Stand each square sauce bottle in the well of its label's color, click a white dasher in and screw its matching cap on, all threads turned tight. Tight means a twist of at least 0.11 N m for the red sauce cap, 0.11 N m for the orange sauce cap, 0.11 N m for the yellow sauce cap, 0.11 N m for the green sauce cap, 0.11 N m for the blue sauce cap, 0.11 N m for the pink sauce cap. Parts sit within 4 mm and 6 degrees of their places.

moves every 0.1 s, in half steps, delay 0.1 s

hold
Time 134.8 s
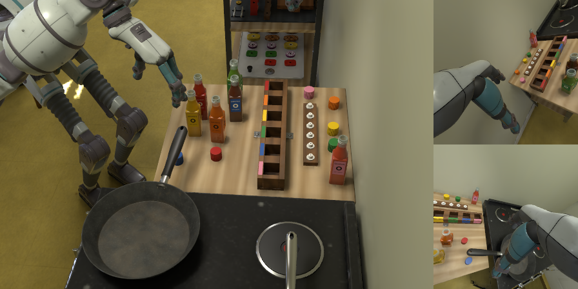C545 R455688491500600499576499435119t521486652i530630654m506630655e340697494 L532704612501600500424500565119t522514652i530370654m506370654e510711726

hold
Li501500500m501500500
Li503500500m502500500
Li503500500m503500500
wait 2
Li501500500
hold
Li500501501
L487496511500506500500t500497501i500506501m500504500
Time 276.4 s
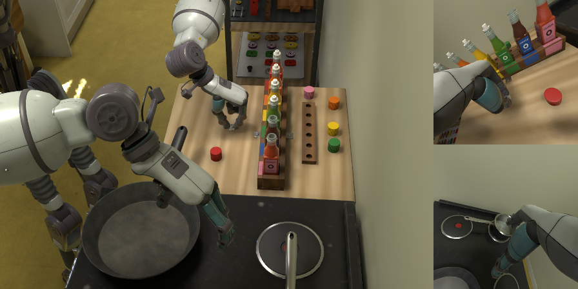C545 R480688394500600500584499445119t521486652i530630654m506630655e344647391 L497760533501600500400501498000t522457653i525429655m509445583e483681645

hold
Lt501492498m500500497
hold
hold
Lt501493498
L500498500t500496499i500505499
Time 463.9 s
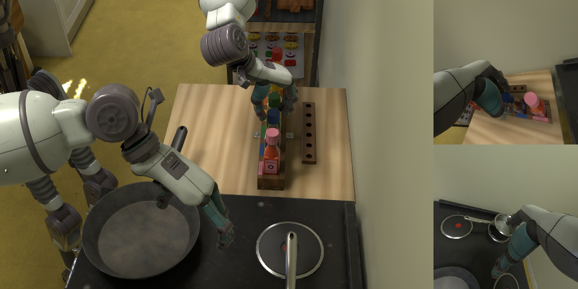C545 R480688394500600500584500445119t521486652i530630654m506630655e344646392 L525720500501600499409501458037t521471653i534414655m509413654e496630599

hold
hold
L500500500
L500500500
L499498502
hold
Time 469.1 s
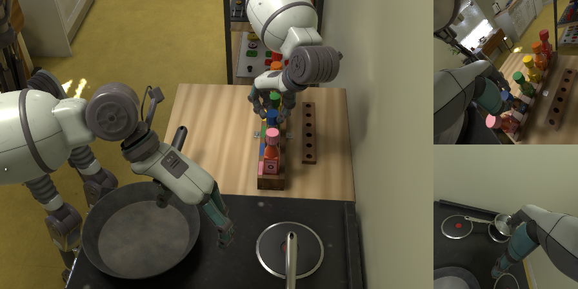C545 R480688394500600500584499445119t521486652i530630654m506630655e344647391 L525723501500600500575500434023t522463652i534421654m509419654e496648575

Li500499500m499500500
Lm500499500
Lt501500500i500499500
L500500500500496500500t500501500i500498500m500498500
L500500500500470500500t500504500i500496500m500496500e500500508
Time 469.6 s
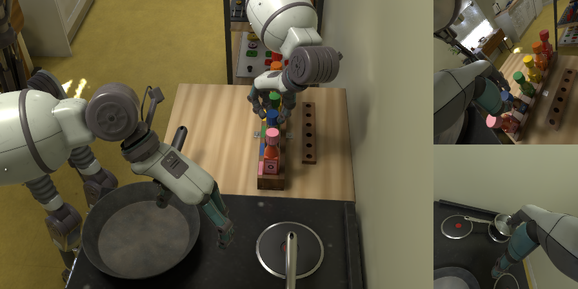C545 R480688394500600500584499445119t521486652i530630654m506630655e344647391 L525723500500600501575500434027t522465653i534419654m508417654e496648575

L502498501500440500500i500496500
L503492503500414500500t500502500i500498500m500499500e509508552
L501492504499396502500i500499500e512508580
L501490504499386502500t500501500e512504604
L501488504498384501500i500499500m501500500e507498622
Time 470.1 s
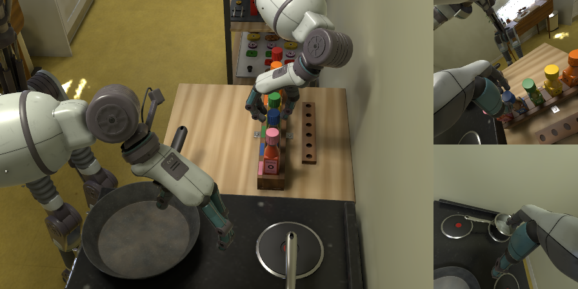C545 R480688394500600500584500445119t521486652i530630654m506630655e344647391 L525722500500600501600500496033t522468653i534415654m508415654e497649584

L499492504498386501500t500502500m501499500e501496631
L499496504498386501500i500499500e494490631
L499498502498392501500
L499498502496398499500e483476611
L498498501496410499500
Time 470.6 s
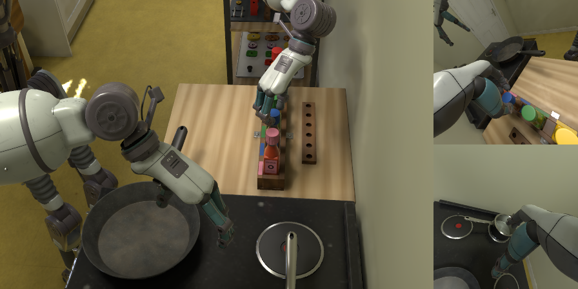C545 R480687394501600500584499445119t521486652i530630654m506630655e343646391 L525721501499600502556499583036t522470653i534414654m509414654e496646615

L498498499496424499500e484462566
L498500499496432499500
L498500499498436499500
L498498499498442499500e489444518
L498498499498448499500
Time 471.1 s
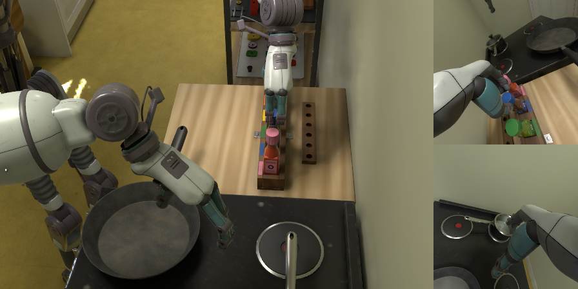C545 R480688394500600500584499445119t521486652i530630654m506630655e344647391 L525721501499600500493499600036t522470653i534414654m509414654e493636630

L498500501499450498500e493468504
L498500499501450498500e497498510
L498500499500448500500
L500504500500444500500
L501496498501442498500
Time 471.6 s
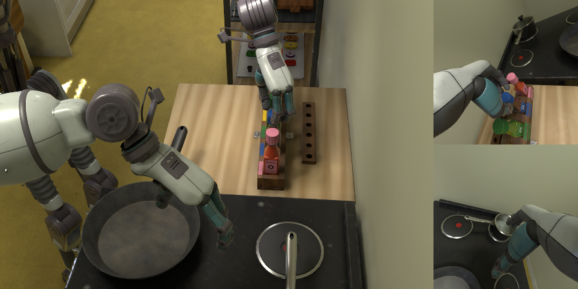C545 R480688394500600500584500445119t521486652i530630654m506630655e344647391 L524721501499600500448500585036t522470653i534414654m509414654e491630631

L499496498501442498500
L498502499502432499500
L501500498502418499500e513498443
L499502498502408499500
L499502496502398499500e515494398
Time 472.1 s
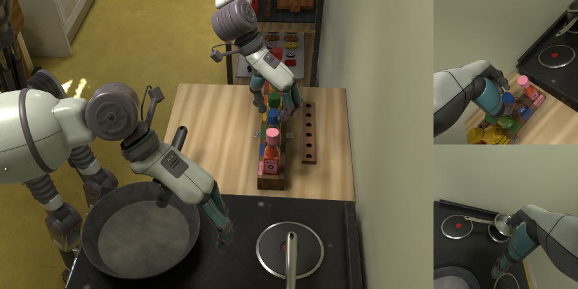C545 R480687394500600500584499445119t521486652i530630654m506630655e344647391 L524720501499600498407500537036t522470653i534414654m509414654e493631624

L499502498504390499500
L499500498504386499500e508504376
L499502498504392499500
L499500498504406499500e501514403
L498502499506430502500
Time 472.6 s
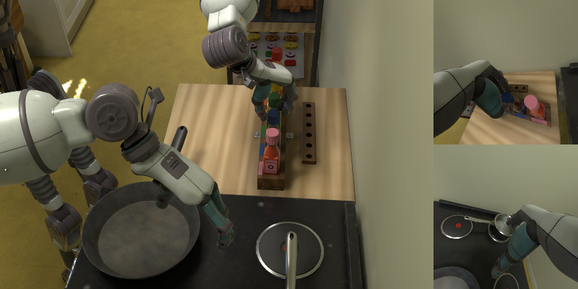C545 R480688394500600500584499445119t521486652i530630654m506630655e344646392 L525720500501600498417500444036t522470653i534414654m509414654e496632598

L498502499504464501500
hold
hold
hold
hold
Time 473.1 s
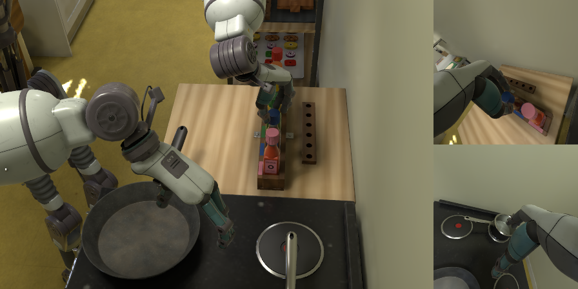C545 R480688394500600500584499445119t521486652i530630654m506630655e344646391 L525720501501600499432500426036t522470653i534414654m509414654e496634589

L500508500
L500514500t500497500i500503500m500504500
L500514500i500504500
L500508500t500497500m500504500
Lt500497500i500504500m500504500
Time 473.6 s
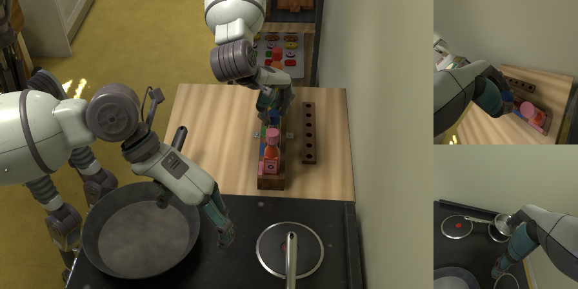C545 R480688394500600500584499445119t521486652i530630654m506630655e344647391 L525723500501600500432501427031t522468653i534417654m509417654e497635589

Li500504500m500504500
Lt500498500i500504500m500504500
L500502500499504502500t500502500i500499500m500499500
L500502500499530502500t500492499i499503499m500503499
L499502502500560500500t501482496i499507498m499507497e500480548
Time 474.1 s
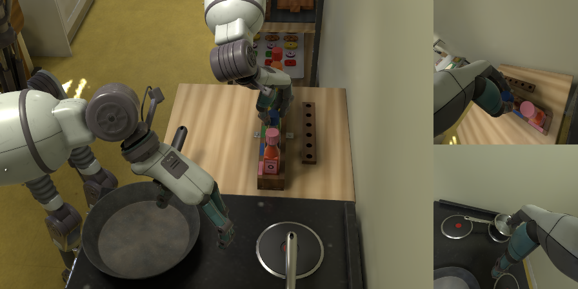C545 R480688394500600500584499445119t521486652i530630654m506630655e344646391 L525723500500600500430500429027t522467653i534420654m509420654e497636589

L499502504500588500500t502476493i498512497m499511496
L499500504498606499500e498480603
L499502504498614501500t502478493i498514496m500512495
L499502504498614501500e489498619
L499502502496606501500t501478493m500512496
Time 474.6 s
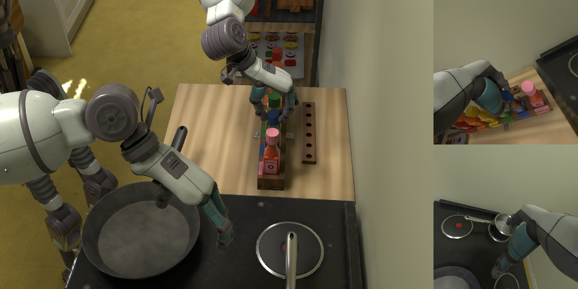C545 R480688394500600500584499445119t521486652i530630654m506630655e344647391 L524724501500600501400500508022t522463652i534420654m509421654e496632609

L499504502496598501500e483502589
L501504502496586501500e484488560
L502504501498570501500
L500504500498560501500e493490525
L500502500498558501500
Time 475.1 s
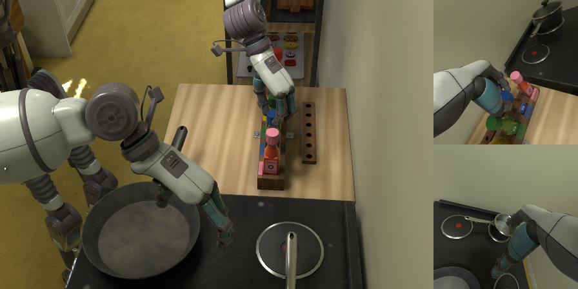C545 R480688394500600500584499445119t521486652i530630654m506630655e344646392 L524724501500600500434500575022t522463653i534421654m509421654e492629627

L502502501498556501500
L504502501499552502500
L502504501499550502500e503530505
L502504501499548502500e504554509
L502502501499550502500
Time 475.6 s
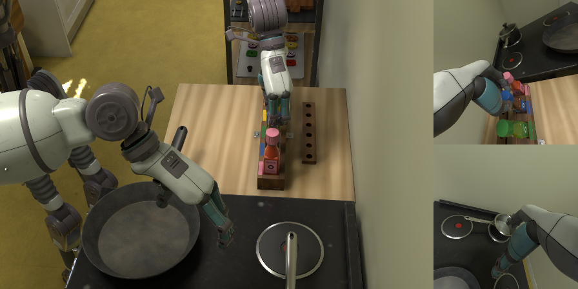C545 R480688394500600500584499445119t521486652i530630654m506630655e344646391 L525724501500600500477500597022t521463653i534421654m509421654e492631630

L502502501499556502500
L501502498498562501500
L499502498498564501500e511544468
L501502498499570502500
L501502498501584502500e516534426
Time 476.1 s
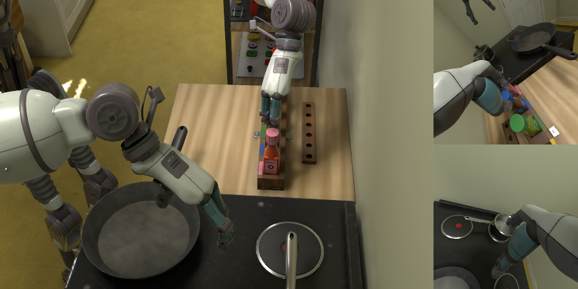C545 R480688394500600500584499445119t521486652i530630654m506630655e344646392 L525724501500600499530501595022t521463653i534421654m509421654e494645627

L501504496502596501500
L499504496502604501500e514520384
L499504496502610501500
L499504496502614501500e503506364
L499504496504614499500
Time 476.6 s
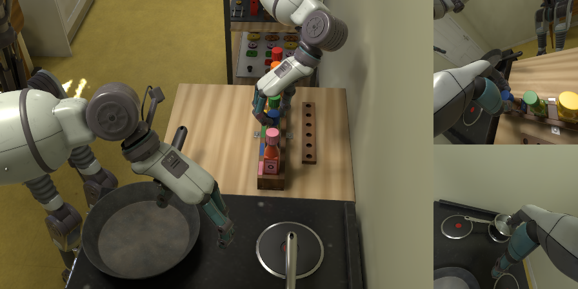C545 R480688394500600499584499445119t521486652i530630654m506630655e344646391 L525724501500600498594501534022t522464653i534421654m509422654e497652603

L499502496504600499500e491492392
L499502498504580499500
L498502499504546499500
L498502499504518499500
Lt493477493m500507497
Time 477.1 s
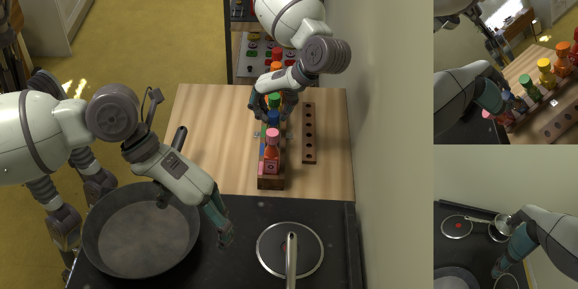C545 R480688394500600500584499445119t521486652i530630654m506630655e344646391 L525724500499600500595501468021t528464653i534420655m509425654e496651581

hold
Lt494482495i499510497m500505498
L500500500t498494498i500504499m500502499
Lt500501500i500499500m500499500
L499498502
Lt499501500m500499500
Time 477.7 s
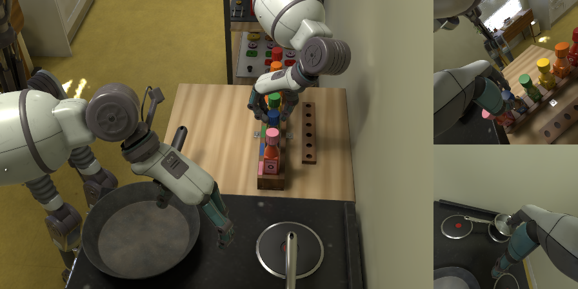C545 R480688394500600500584499445119t521486652i530630654m506630655e344646391 L525724500499600501594501467023t529465653i534419655m508424654e496651580

Li500499500m500499500
L500496500t499502500i500497500m500497500
L500472500500498500500t497507500i500493500m500490500
L498442499500488500500t494512500i500491500m500484500e502470515
L491416504500462500500t495509500i500493500m500488500e507458545
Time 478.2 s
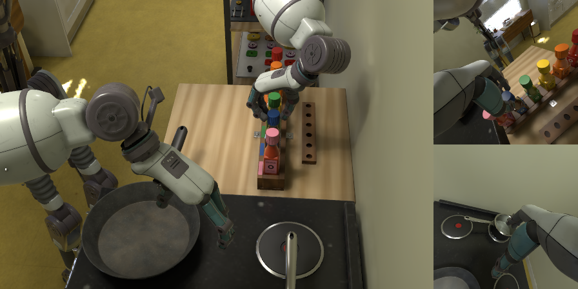C545 R480688394500600500584499445119t521486652i530630654m506630655e344646391 L525722501499600501594501467031t528469653i534415655m508419654e496650581

L479404509500434500500t496504500m501494500e508456581
L462406517500420500500t498500500e505460613
L445412521498416499500e498462634
L424434528498416501500e490470648
L409454530497416503500e480476654
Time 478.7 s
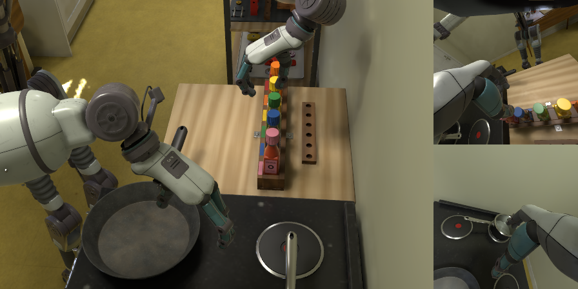C545 R480688394501600500584499445119t521486652i530630654m506630655e344646391 L517699503501600501597498522049t522477653i534408655m509407654e497639603

L403474532497418503500e473484650
L403486532498422501500e465484638
L416496527498434501500e466488611
L437496520496450501500e471490579
L464500509497472503500
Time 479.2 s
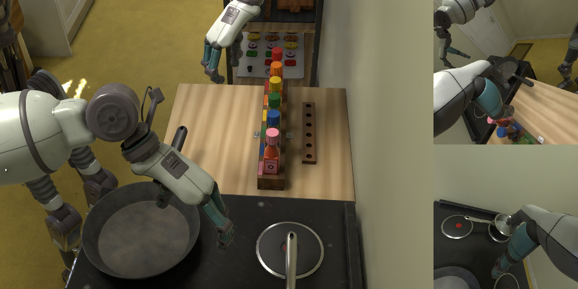C545 R480688394500600500584499445119t521486652i530630654m506630655e344647391 L494692510502600501560498580049t522477653i534408655m509407654e490632637

hold
hold
L502502499
hold
hold
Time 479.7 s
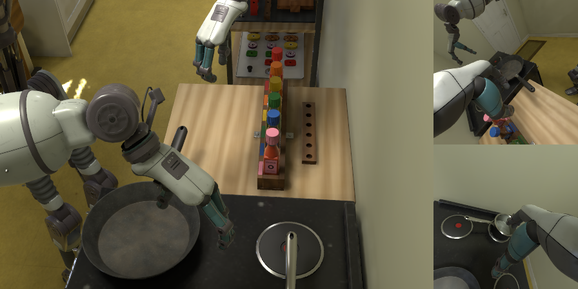C545 R480688394500600500584500445119t521486652i530630654m506630655e344647391 L489692511500600500549500587049t522477653i534408655m509407654e488632643

hold
L499498502
hold
hold
hold
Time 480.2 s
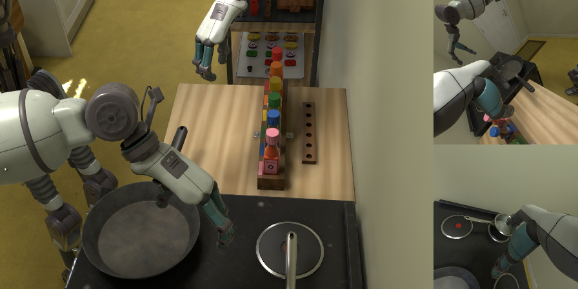C545 R480688394500600500584499445119t521486652i530630654m506630655e344646391 L489691512500600500549500587049t522477653i534408655m509407654e487632643

hold
hold
hold
L500502500
hold
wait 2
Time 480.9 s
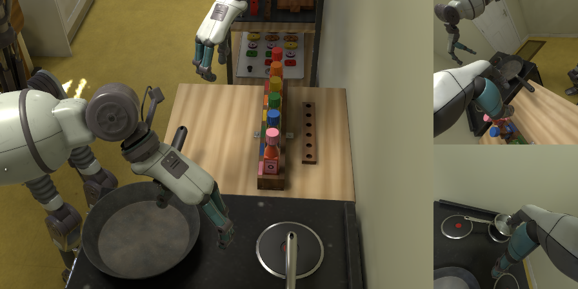C545 R480688394500600500584499445119t521486652i530630654m506630655e344646391 L489692512500600500549500587049t522477653i534408655m509407654e487632643

hold
hold
hold
hold
hold
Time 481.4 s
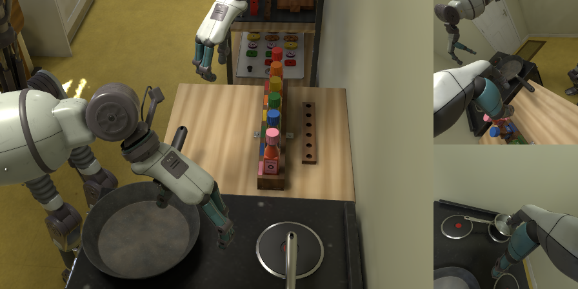C545 R480688394500600500584499445119t521486652i530630654m506630655e344646391 L489692512500600500549500587049t522477653i534408655m509407654e487632643

hold
hold
hold
hold
hold
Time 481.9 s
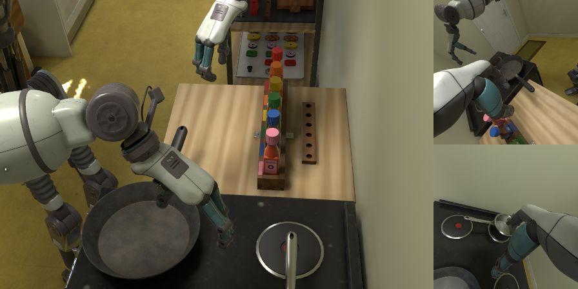C545 R480688394500600500584499445119t521486652i530630654m506630655e344646391 L489692512500600500549500587049t522477653i534408655m509407654e487632643

done
